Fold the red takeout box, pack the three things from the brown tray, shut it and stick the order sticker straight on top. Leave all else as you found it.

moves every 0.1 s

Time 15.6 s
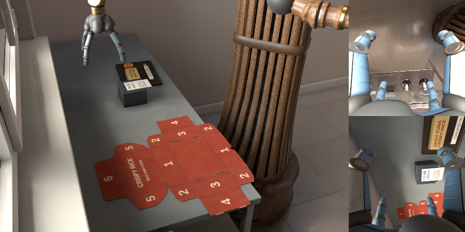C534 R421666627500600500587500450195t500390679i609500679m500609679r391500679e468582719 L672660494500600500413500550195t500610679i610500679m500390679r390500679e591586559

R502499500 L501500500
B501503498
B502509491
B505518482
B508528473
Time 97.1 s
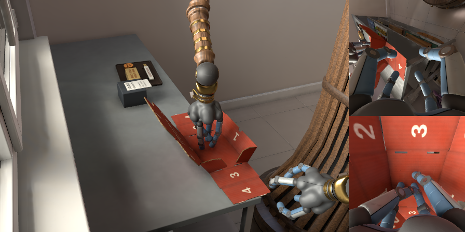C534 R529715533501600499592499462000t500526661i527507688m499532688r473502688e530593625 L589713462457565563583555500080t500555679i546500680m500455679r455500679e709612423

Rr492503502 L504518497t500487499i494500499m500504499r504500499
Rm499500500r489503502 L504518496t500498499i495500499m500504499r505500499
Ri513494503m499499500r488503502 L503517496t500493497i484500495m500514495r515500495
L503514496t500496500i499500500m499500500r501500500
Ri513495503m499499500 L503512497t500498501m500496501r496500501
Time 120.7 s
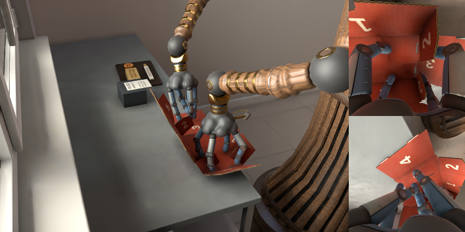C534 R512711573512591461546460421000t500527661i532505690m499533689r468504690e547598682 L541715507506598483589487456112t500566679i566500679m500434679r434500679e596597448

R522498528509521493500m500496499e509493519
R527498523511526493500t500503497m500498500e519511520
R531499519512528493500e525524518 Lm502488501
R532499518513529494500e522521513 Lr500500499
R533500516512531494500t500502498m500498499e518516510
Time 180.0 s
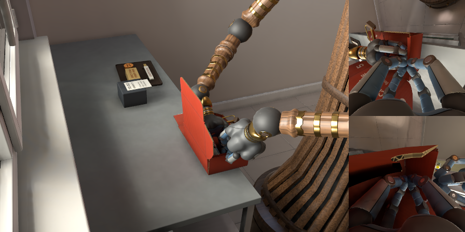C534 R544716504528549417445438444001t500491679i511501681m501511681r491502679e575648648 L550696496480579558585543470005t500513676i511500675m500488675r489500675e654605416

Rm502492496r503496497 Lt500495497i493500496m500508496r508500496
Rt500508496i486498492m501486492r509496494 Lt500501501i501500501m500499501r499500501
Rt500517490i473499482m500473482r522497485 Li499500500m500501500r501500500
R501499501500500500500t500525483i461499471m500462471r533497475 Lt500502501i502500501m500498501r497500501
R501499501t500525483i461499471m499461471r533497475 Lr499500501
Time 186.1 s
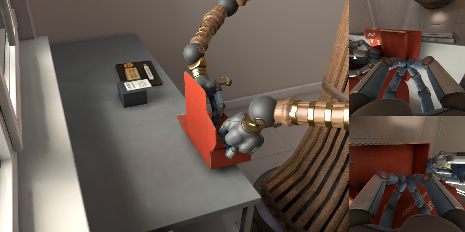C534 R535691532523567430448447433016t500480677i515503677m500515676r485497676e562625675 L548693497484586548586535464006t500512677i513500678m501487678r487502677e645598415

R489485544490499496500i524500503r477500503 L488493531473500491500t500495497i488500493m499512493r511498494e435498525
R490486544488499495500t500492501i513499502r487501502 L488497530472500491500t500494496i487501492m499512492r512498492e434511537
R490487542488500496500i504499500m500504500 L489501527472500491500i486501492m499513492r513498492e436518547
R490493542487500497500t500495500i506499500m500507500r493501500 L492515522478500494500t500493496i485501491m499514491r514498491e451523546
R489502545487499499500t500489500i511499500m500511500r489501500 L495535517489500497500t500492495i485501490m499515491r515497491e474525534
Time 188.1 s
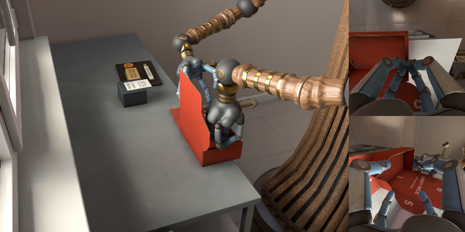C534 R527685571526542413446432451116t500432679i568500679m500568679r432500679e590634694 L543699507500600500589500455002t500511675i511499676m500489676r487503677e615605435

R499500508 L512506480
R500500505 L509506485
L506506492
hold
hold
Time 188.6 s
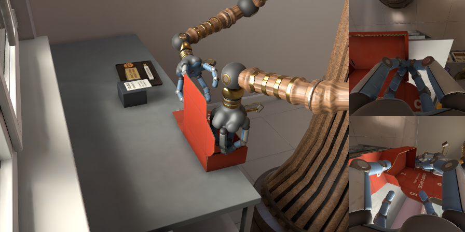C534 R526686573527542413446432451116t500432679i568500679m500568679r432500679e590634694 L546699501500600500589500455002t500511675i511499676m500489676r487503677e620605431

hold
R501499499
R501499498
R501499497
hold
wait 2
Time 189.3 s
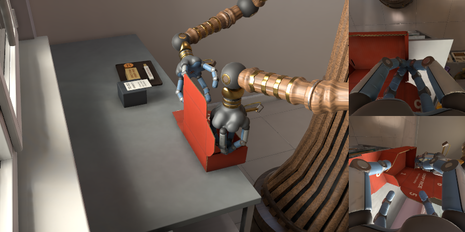C534 R526686573527542413446432451116t500432679i568500679m500568679r432500679e590634694 L546699501500600500589500455002t500511675i511499676m500489676r487503677e620605431

R500502499 L503496498e498495499
R500504500 L502486501e495491498
R500505500499500500500 L496483517500499501500i472501480m499528480r529497479e486495507
R499507501 L491490532e478502518
R498509502499500501500 L490505535501499500500i472501479m499528479e477509524
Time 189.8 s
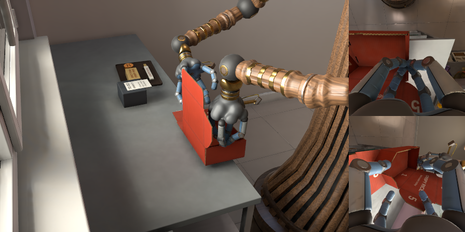C534 R526688573527541413445432451116t500432679i568500679m500568679r432500679e590635693 L544695508499600499590500456002t500511675i511499676m501489676r488503677e614603434

R498511503499499501500 L491520529501499500500
R498512502499499500500 L495533517
R498511500498500500500 L498538508
R497512499 L501547503
R499498498501500500500 L498501498m500527480
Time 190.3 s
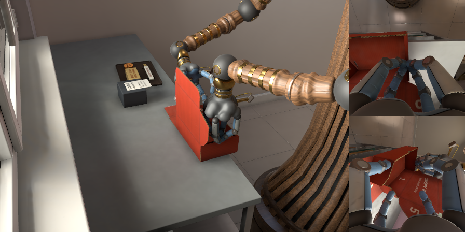C534 R524694574527538412446430453116t500432679i568500679m500568679r432500679e590638688 L541699517500600500590500457002t500511675i511499676m500490676r488505677e609607441

hold
hold
hold
hold
R502499500
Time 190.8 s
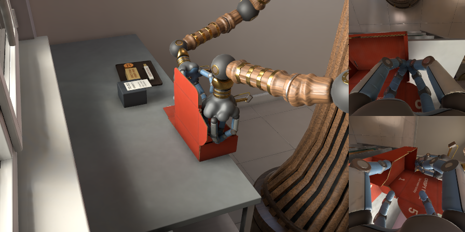C534 R524693574527539412446430452116t500432679i568500679m500568679r432500679e590637690 L540699517500600500590500457001t500511675i511499676m500490676r488505677e609607441

hold
L501501498
hold
L502501496
L503501494
L504501493
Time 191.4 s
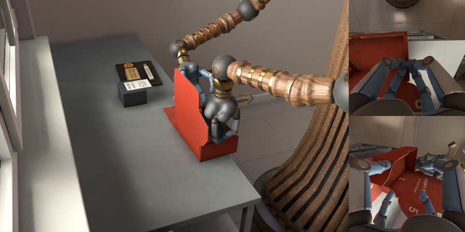C534 R524693574527539412446430452116t500432679i568500679m500568679r432500679e590637690 L540699516500600500590500457001t500511675i511499676m500490676r488505677e610607441

L505501491
L505501490499501500500
R501500499 L506501489
R501501499 L507501488500501500500
R501501499 L507501486
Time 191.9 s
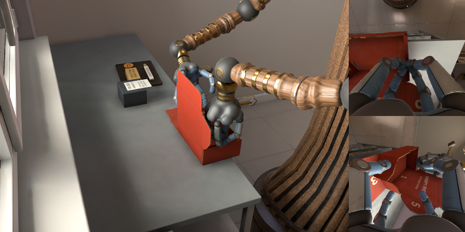C534 R524693574527539412446430452116t500432679i568500679m500568679r432500679e590637690 L542699511500600500590500456001t500511675i511499676m500490676r488505677e613607437

R501501499 L507501486500501501500e508496492
R501501500 L507501486e507495492
R501501500500499500500 L507501486500501500500
R501501499 L507501487
R500502499 L506501487499501500500
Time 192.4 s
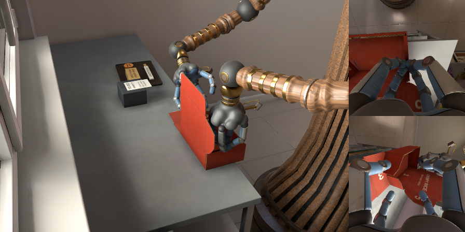C534 R524694574528539412447430452116t500432679i568500679m500568679r432500679e590637689 L545699504500600500589500454001t500511675i511499676m500490676r488505677e618605433

R500502499499500501500 L506501489
R501502499 L506501490500501500500
R501502499 L505501491
R501502499 L504501492
R501502499500499500500 L503501494
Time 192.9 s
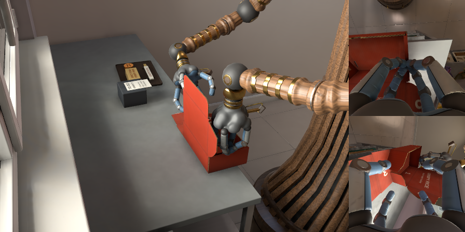C534 R524696574528538412447430452116t500432679i568500679m500568679r432500679e590638688 L547699500500600500588500453001t500511675i511499676m500490676r488505677e621605430

R500502499 L503501496i473501481m500526481r528496479
R500502499 Lt500492494i483501488m500516488r518496486
R501502499 Lt500505501i502501498m500498498r500496497
R501502499499500501500 Lt500514504i514501503m500486503r488496502
L502501498i515501504m500486504r487496503
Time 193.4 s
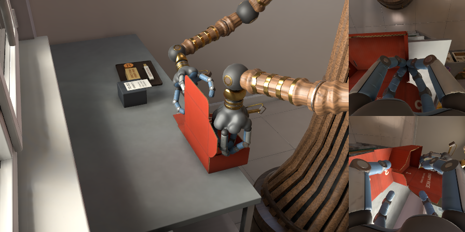C534 R524697573529538412448429453116t500432679i568500679m500568679r432500679e589639686 L547700500500600500588500453007t500513674i514499675m500486675r484502676e621605430

R501501500 Lt500514505i511501504r487497503
R500502500500499500500 L502499498t500513505r495499501
L502492499t500512505r499500500
R501501499 L501485501t500511505r502499500
R501501499e496498499 L498483508500499501500t500501501
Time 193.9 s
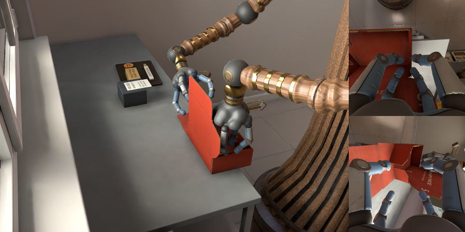C534 R523698573529537412448429453116t500432679i568500679m500568679r432500679e589639685 L547695500500600500589500454036t500531681i525500679m500475679r474500679e621603429

R501501500e495497499 L495486517500497500500t500496499r501500500
L493492523500496500500t500495498
R501500500 L492497523500496500500e482502515
L496499514
hold
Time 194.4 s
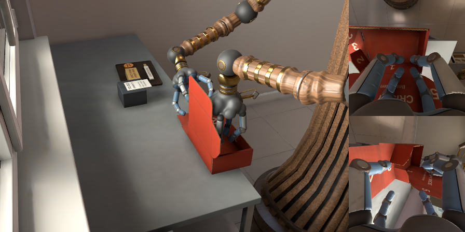C534 R523699573529537412448429453116t500432679i568500679m500568679r432500679e588638685 L544693510500600500591500459031t500526679i525500679m500475679r474500679e614603435

hold
R502499499
hold
hold
R501500501 L501500498
L502500498
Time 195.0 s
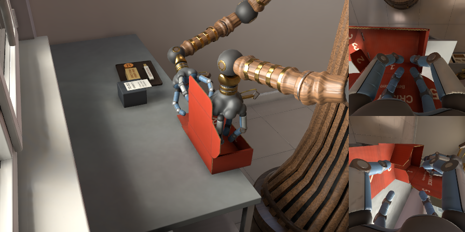C534 R523699573529537412448429452116t500432679i568500679m500568679r432500679e588638685 L544693510500600500591500459031t500526679i525500679m500475679r474500679e614603435

hold
hold
hold
R503499499 L502507506500502500500t500495500i495500500m500505500r505500500
R504499498 L503515513500503500500
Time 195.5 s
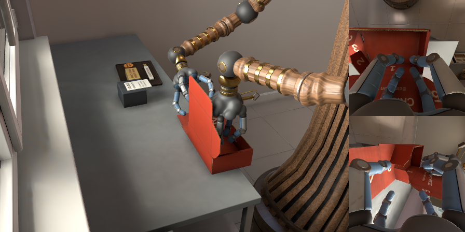C534 R524699573529537412448429452116t500432679i568500679m500568679r432500679e588638686 L544695512500600500590500457026t500523679i523500679m500477679r477500679e614604435

R504499497 L503521511t500495500i494500500m500506500r506500500
R505499497500501500500 L502525504t500495500i495500500m500505500r506500500
R506499497 L502526501t500494497i491500495m500509495r509500495e500511507
R507499496 L502526500t500498500i498500500m500502500r503500500e499510507
R507499496500501501500 L501524500t500496498i493500497m500507497r507500497
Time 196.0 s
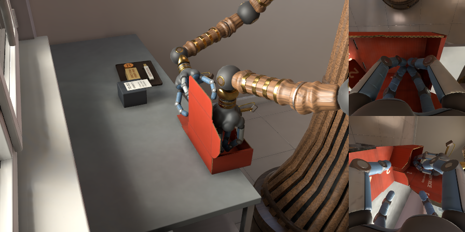C534 R526699571528537412448429453116t500432679i568500679m500568679r432500679e590640686 L545709514500600500590500456012t500516678i515500678m500485678r485500678e613610440

R506499496 L501520500t500491495i487500493m500513493r513500493
R505499497 L501516500t500501501i502500501m500498501r498500501
R505499497 L501514499
R505500497 L501513499
R504500498500501500500 L501512499
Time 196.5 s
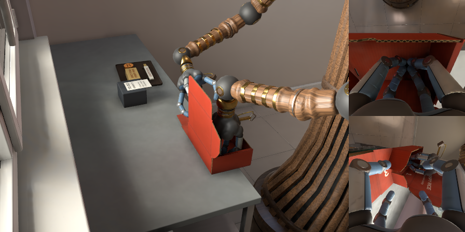C534 R528699570527537411448428454116t500432679i568500679m500568679r432500679e593641686 L544717514500600500590500456011t500516678i515500678m500485678r485500678e614615443

L502508500r498500501
Li502500501m500498501
L501508500
Lt500502502i503500502r497500502
R501499499 Lm500497502
Lt500503502
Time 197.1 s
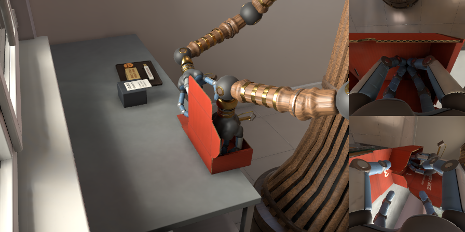C534 R529699570527537411448428454116t500432679i568500679m500568679r432500679e593641686 L545717514500600500590500456011t500515678i515500678m500484678r485500678e614615443

R503500494 Lr496500502
R506501484 Li504500502
R508501476e495503491 Lt500504502m500496502
R509501472e494503490 Lr495500502
R510501472500500500500e496505489 Li505499502
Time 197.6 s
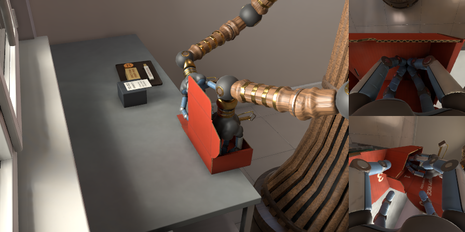C534 R531700561527537411448428454116t500432679i568500679m500568679r432500679e592642683 L544717514500600500590500456011t500516678i515500678m500485678r485500678e614615443

R510501473e497506489 Li505499503m501495503
R509500476e497505489 Lt500505503r495500503
R509500476e497504489 Li506499503
R510501475t500501500e497504489 Lm501494503r494500503
R510501475r501501500
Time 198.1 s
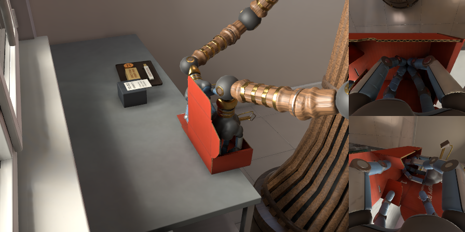C534 R536701547527538411448428454116t500432679i568500679m500568679r432499679e590645678 L544717514500600500590500456011t500516678i515500678m500485678r484500678e614615443

R510500476 Li507499503
R508500478 Lt500506503m501493503
R506500484
Rr500502500 Lr493500503
Li507499503m501493503
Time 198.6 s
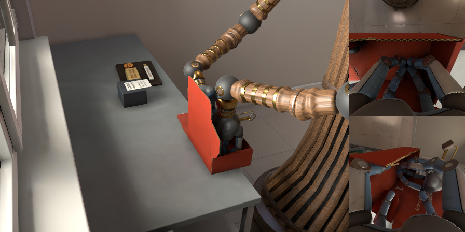C534 R539701538527537411448428454115t500433679i568500679m500568679r433499679e590647673 L544717514500600500590500456012t500516678i516500678m500484678r484500678e614615443

hold
R499499506 Lt500506503m501493503
R494498518r499501501 Li507498504m501493504
R489496532e501493515 Lt500507504
R486495543t500499500e501490520 Lr493500504
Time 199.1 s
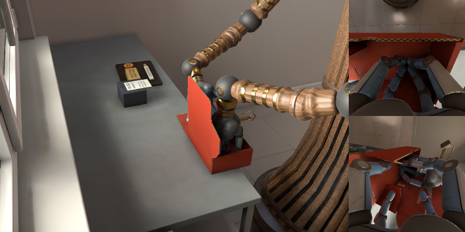C534 R537700546527537411448428454115t500433679i568500679m500568679r433500679e591645677 L544717514500600500590500456013t500516679i517500679m500484679r483500679e614615443

R485496543e501491518
R488497535r500500499e500493513 Lr494499503
R493497522r500499499 Lm501492503
Lt500507503
R500500500
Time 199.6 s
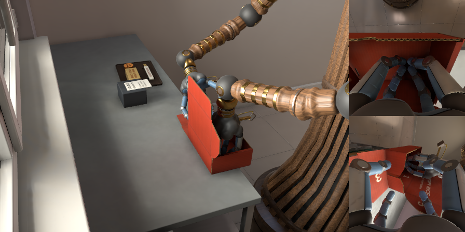C534 R531698562527537411448428454116t500432679i568500679m500568679r432500679e592642684 L544717514500600500590500456014t500516679i517500679m500483679r483500679e614615443

hold
Lt500508503i507498503
hold
R501500501t500503500i497500500m500497500r503500500 Lm500494503
R502502510502501500500t500508500i492500500m500492500r508500500 Lr494498503
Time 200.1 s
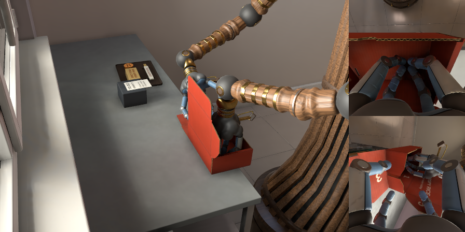C534 R531699562527538411448429454113t500434679i567500679m500566679r434500679e592642684 L544717514500600500590500456015t500517679i517500679m500483679r483501679e614615443

R504506520505502500500t500512500i488500500m500488500r512500500
R505509531507504500500t500512500i488500500m500488500r512500500
R506510538508505500500t500512500i487500500m500488500r512500500e515487526
R507512542509505500500t500512500i487500500m500488500r512500500 Li507497503m500495503
R507513542510505500500t500510500i489500500m500489500r511500500
